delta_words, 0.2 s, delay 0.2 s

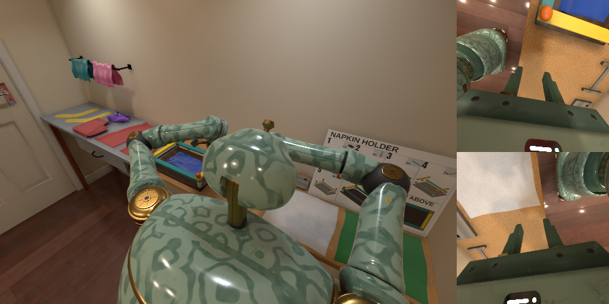R 129 546 526, -1 100 0, -52 0 -86, 40. L -49 547 638, 0 100 1, 51 -1 86, 40. Base. Camera 687, 0 57 82, 100 0 0

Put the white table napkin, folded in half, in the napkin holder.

R right 14 down 5 near 10 L right 14 down 5 near 10 B500500500
